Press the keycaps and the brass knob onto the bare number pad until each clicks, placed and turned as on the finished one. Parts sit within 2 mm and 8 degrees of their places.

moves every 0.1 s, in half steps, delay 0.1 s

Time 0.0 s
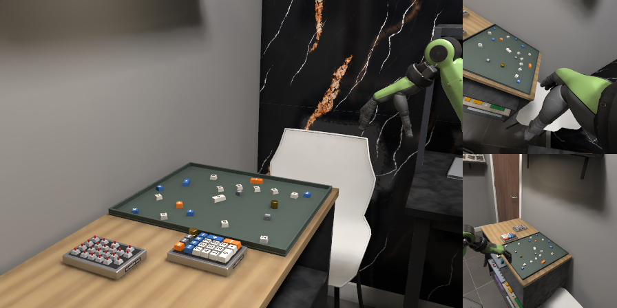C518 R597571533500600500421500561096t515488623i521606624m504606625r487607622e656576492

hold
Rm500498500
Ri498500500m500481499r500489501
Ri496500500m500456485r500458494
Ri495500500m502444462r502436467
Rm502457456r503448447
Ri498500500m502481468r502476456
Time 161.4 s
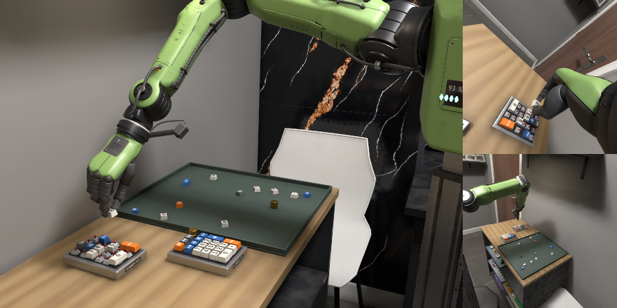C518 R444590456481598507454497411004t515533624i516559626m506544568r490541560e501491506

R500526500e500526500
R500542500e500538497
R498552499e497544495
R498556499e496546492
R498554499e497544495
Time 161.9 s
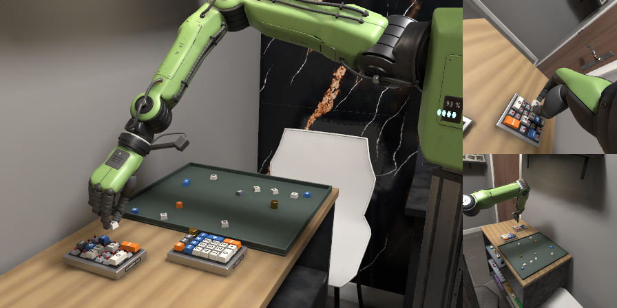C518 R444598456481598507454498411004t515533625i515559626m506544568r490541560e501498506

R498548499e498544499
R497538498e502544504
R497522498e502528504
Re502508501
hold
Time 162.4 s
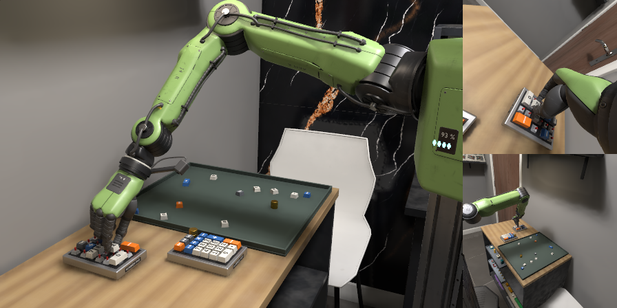C518 R443609456481598507454497411004t515533625i515559626m506544568r490541560e501509506

hold
R502500501
hold
R502502501502500501500
R503504500503500505500
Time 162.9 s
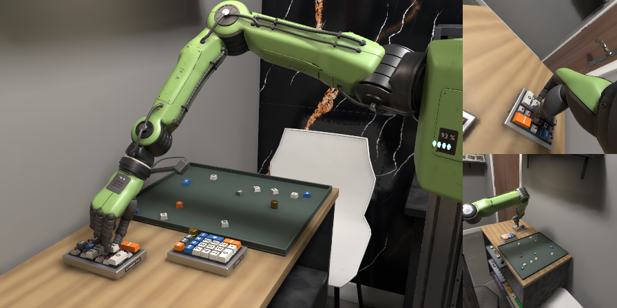C518 R443609456481598507455497411004t515533625i515559626m506544568r490541560e501509507

R503506500505502504500
R503506500504502501500
R501504498
R501502498
hold
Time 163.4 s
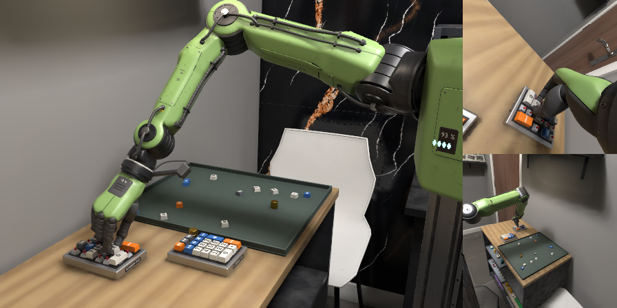C518 R444610456479597510454499411004t515533625i515559626m506544568r490541560e501509506

hold
hold
R500502497503502500500
hold
hold
hold
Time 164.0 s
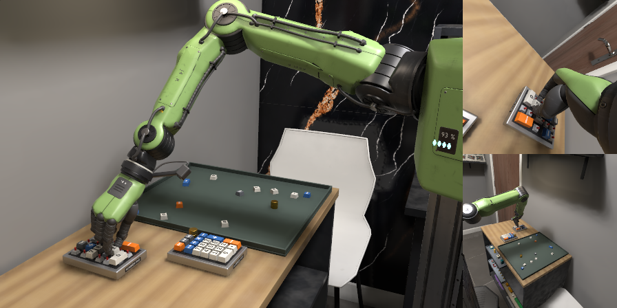C518 R444610456479597511453500412004t515533625i515559626m506544568r490541560e500509504

hold
R500498500500500503500
R500498500499500504500
R500498500499500504500
R500498500
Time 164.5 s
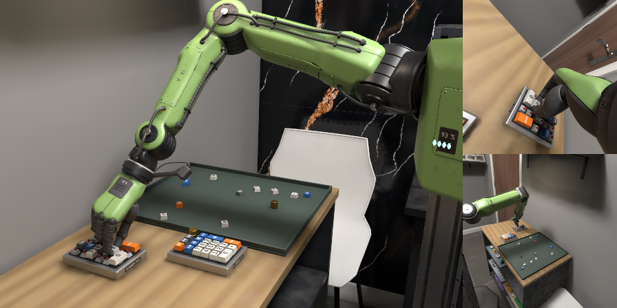C518 R444610456477597511453499412004t515533625i515559626m506544568r490541560e500509505

hold
hold
Rt500504499i501496499
Rt500501500i500498500
Rt500499500i500501500
Rt500498500i500502500
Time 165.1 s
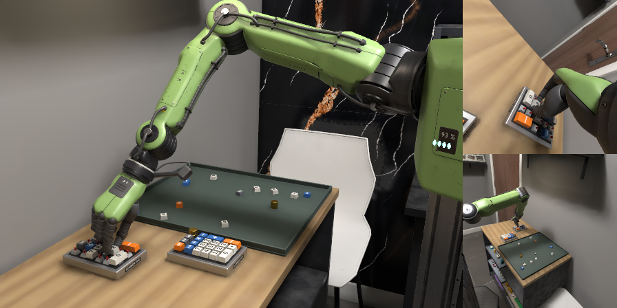C518 R444610456477597511453498412005t515533625i515560627m506544568r490541560e501509506

Rt500497500i499503500
Rt500496500i499505500
Ri499505499m500500502r500499503
Rt500499500i500503499m500499504r500499504
Ri500501499r500499505
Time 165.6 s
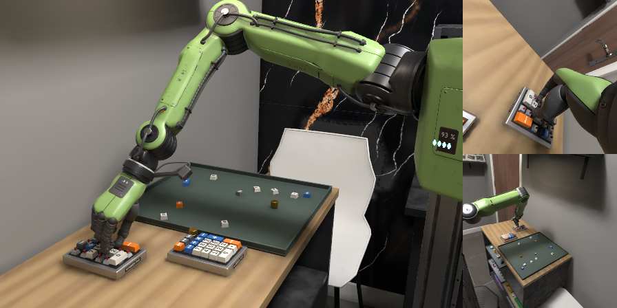C518 R444610456477597511453498412011t515528625i515565626m506544569r490541561e501509506

Rm500499504
Rm500500502
Rm500500502r500500501
hold
R500496500497500500500i500499500
R502492501494498501500
hold
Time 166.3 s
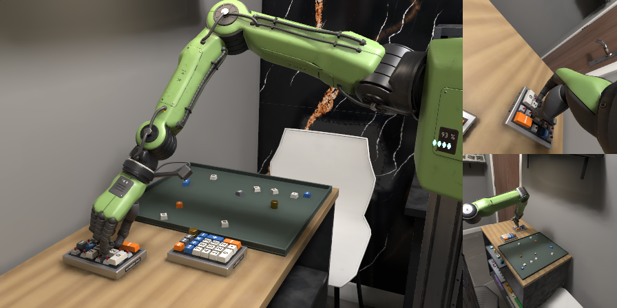C518 R444609456477597510453498412011t515529625i515565625m506543574r490540566e501509506

hold
hold
R496500505498494486500
R496496512498488473500
R494496513502486471500
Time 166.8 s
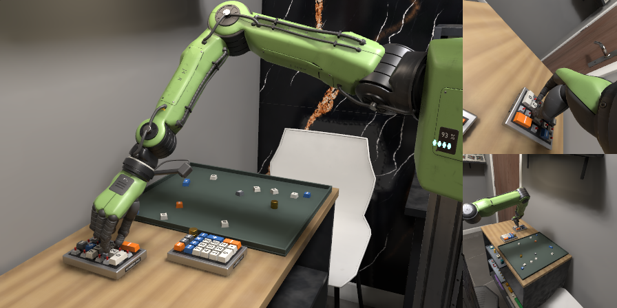C518 R444609456480598507455497411010t515529625i515564625m506543574r490540566e501509507

R499496512506488477500
R500498510508488481500
R503500510508490483500
R501500506506494489500
hold
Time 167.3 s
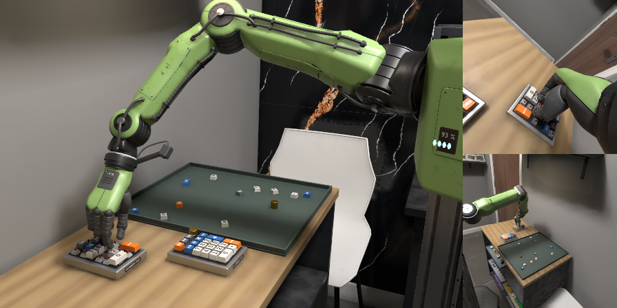C518 R444608460500599510466510406010t515529625i515564625m506543574r490540566e498508499

R500500500
hold
hold
R500506500e500508503
R500516500e500516503
R500516500e502518501
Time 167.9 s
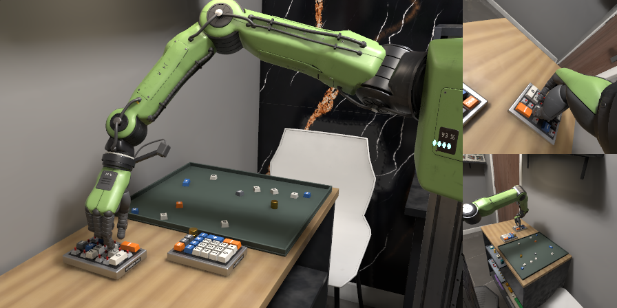C518 R444609460501599512467511406010t515529625i515564625m506543574r490540566e497508498

R502514501e500512500
Ri499502501
Ri499503501
Ri499504501
Ri499505501
R502510504
R502500504i499505501e500492500
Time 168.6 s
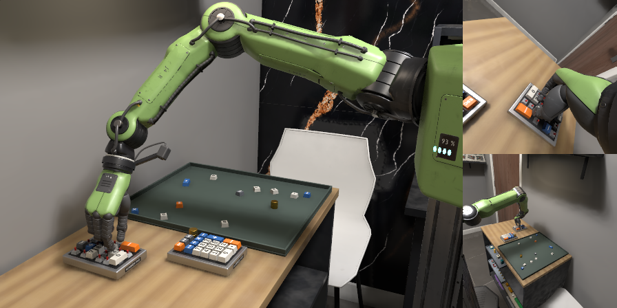C518 R444610460501599511467511406009t515529625i515562625m506543574r490540566e497510498

R500482503i499505501e500474500
R502462501i499505501e500460500
R501450498i500499500e500454500
R503450500e500454500
R500462500e500462500
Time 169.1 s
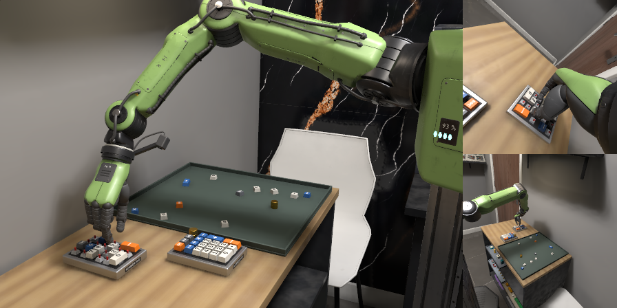C518 R444603460501599511467511406012t515529625i515567626m506543574r490540566e497503498

R500482500e500480500
Ri500499500
hold
hold
hold
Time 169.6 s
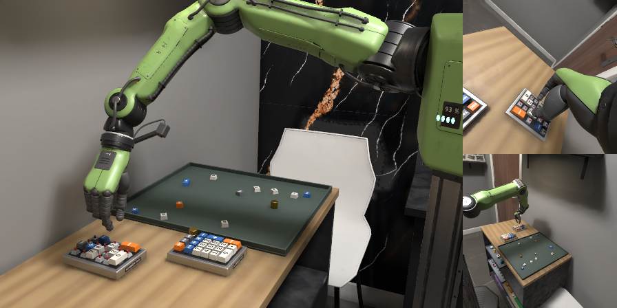C518 R444598460501599512467511406011t515529625i515565626m506543574r490540566e497498498

R495500509496508505500t500499500i500501500
R489502517491516508500
R486502527486522512500
R482504532485528513500
R481506534483532515500
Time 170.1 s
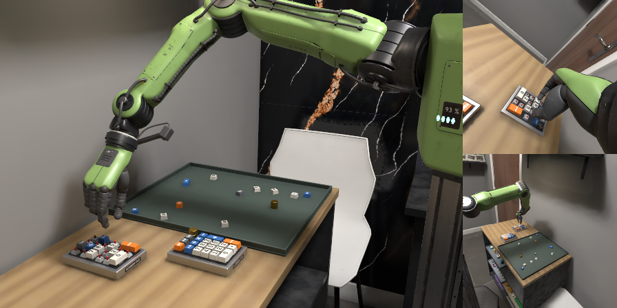C518 R441599464496600504455502411012t515528625i515566626m506543574r490540566e500500505

R481506534482532516500
R481504534484532518500
R481504534485532516500
R481504531485532516500
R482504529483532515500
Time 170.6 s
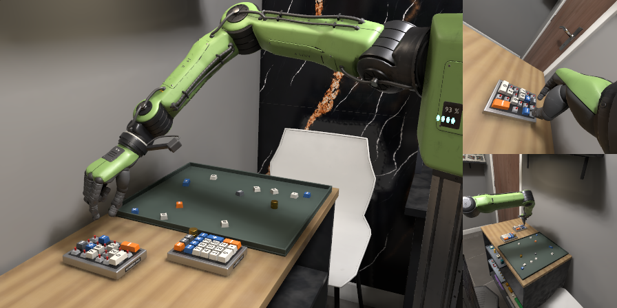C518 R436600473481598493432482429012t515528625i515566626m506543574r490540566e508510521

R482504529483532515500
R481506528486534514500
R481506528486534514500
R477504526486534514500
R476504524485534513500
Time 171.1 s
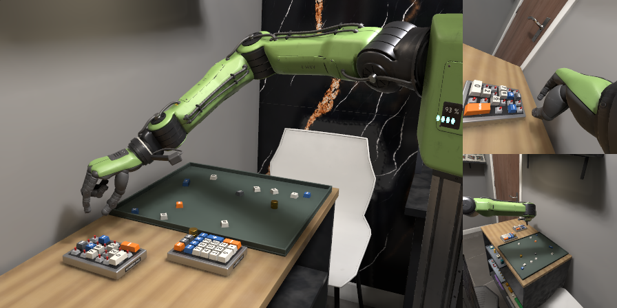C518 R430601480465593487418463456012t515528625i515566626m506543574r490540566e518526531

R476504521486534512500
R479504514490528510500
R484504508492520507500
R492502504496512502500
R496500502499504502500
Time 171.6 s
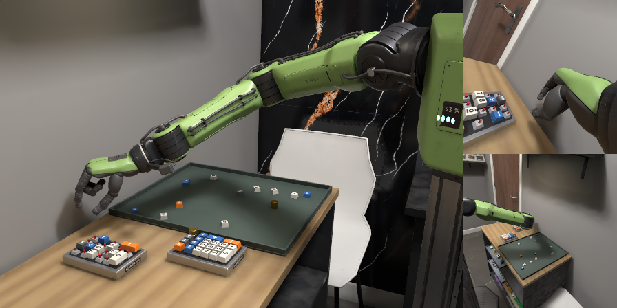C518 R424602484455588488413453481012t515528625i515566626m506543574r490540566e524543532

hold
R500500500
hold
R501492498
R501480498e500482500
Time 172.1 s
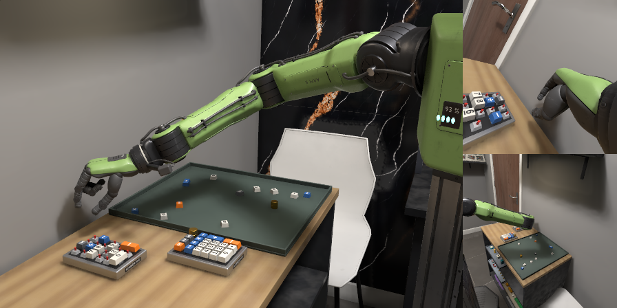C518 R424602485455588488414453482012t515528625i515566626m506543574r490540566e525544532

R500468500e501470498
R502456501e500456500
R503448500e496442502
R501444498e494438501
R500448500e497444500
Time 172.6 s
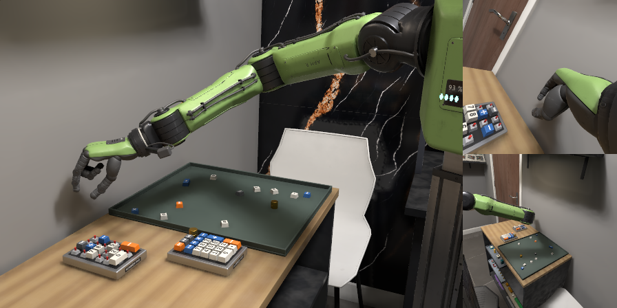C518 R424591484455588488413453482012t515528625i515566626m506543574r490540566e524534532

R502452501e497448500
R502456501e500454500
R502454501e500454500
R502452501e500452500
R503452500e500452500
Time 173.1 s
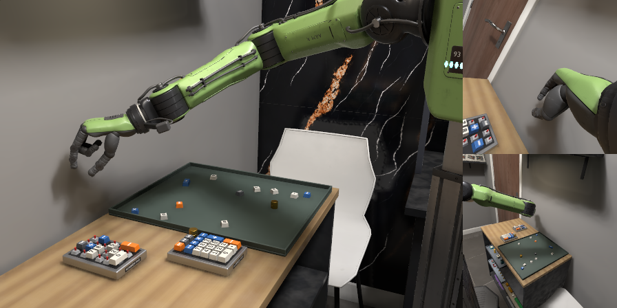C518 R424578484455588488413453482012t515528625i515566626m506543574r490540566e524521532

R503454500e500454500
R502456501e500456500
R500456500e501458498
R500460500e504468498
R501472498e506480499
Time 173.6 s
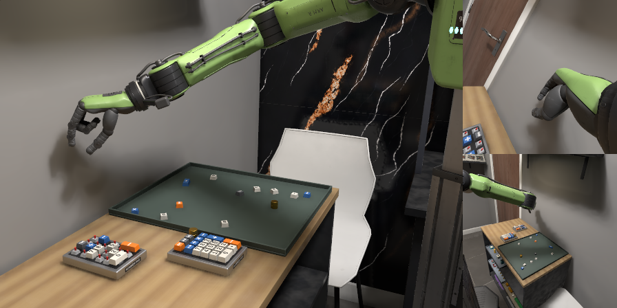C518 R424566484455588488413453482012t515528625i515566626m506543574r490540566e524508532

R501486498e504492498
R500496500
hold
hold
hold
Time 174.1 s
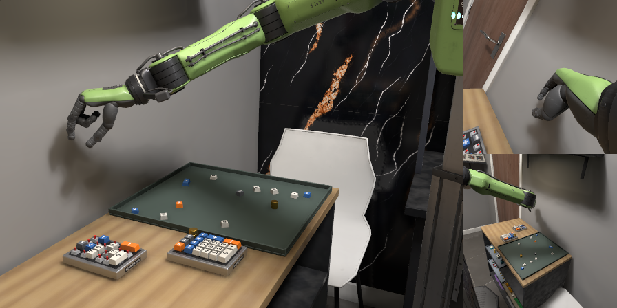C518 R424564485455588488414453482012t515528625i515566626m506543574r490540566e525506532

R504512508501510498500
R508526519501520496500
R513540528502528494500
R516550535503534492500
R520552536503538490500
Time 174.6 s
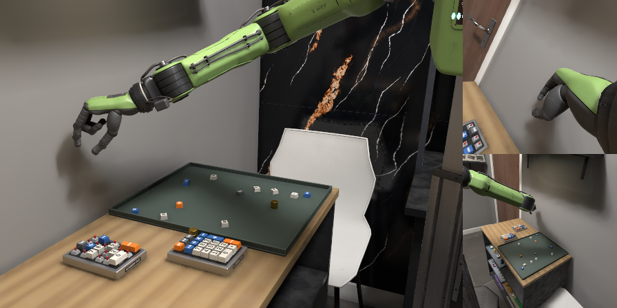C518 R426570489456590496410456495012t515528625i515566626m506543574r490540566e527511531

R520548536503538490500
R521542534504538488500
R521540534504538488500
R521538534504538488500
R520536533504538485500
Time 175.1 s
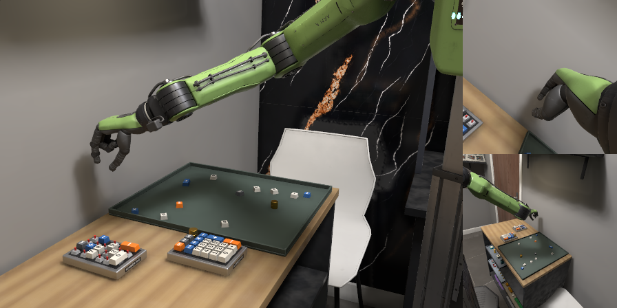C518 R432582500467594512410465526012t515528625i515566626m506543574r490540566e531525526

R521536532504536485500
R522536530502536484500
R524536531502536484500
R524534531502536484500
R525530530504536482500
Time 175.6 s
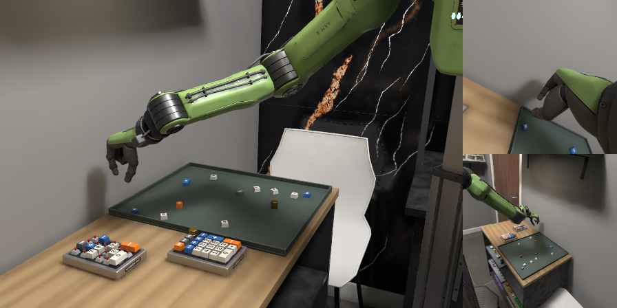C518 R438593509487597522419477554012t515528625i515566626m506543574r490540566e531534518

R526526528504536482500
R526522528504536482500
R527520527504534482500
R527514527505534481500
R530512526503534480500
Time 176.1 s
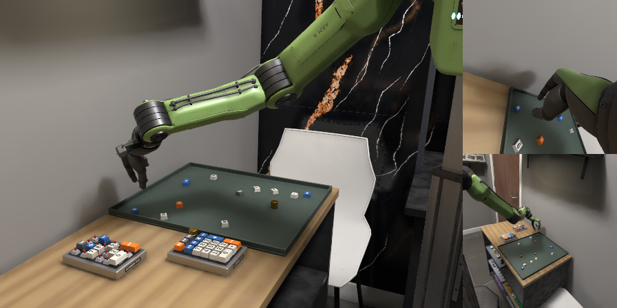C518 R446600516511596525438487577012t515528625i515566626m506543574r490540566e526539508

R530512526502536481500
R534514524502536481500
R537518524501536483500
R541522525501534483500
R548528523501534483500
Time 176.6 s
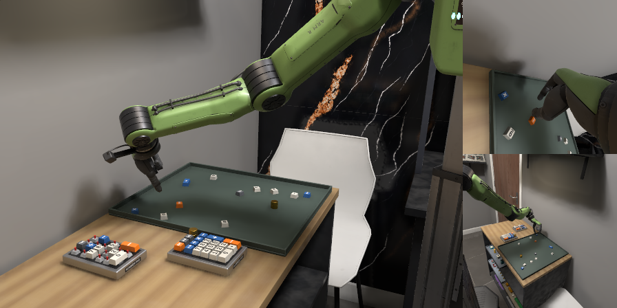C518 R456604522534592519465494594012t515528625i515566626m506543574r490540566e520538500

R551534520501534483500
R546530513500528487500
R535522507500520490500
R520518503499510494500
R509514502498504499500
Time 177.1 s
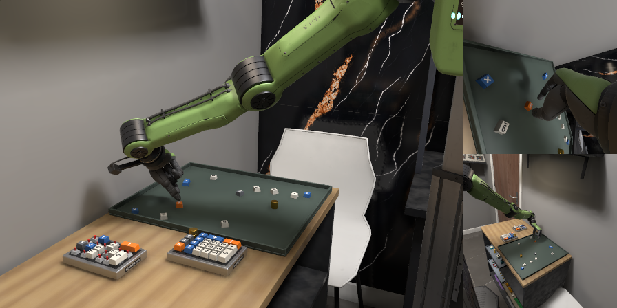C518 R467611526549587508489497599012t515528625i515566626m506543574r490540566e514536492

R503508500
hold
hold
hold
R500506500499500502500
R499512502
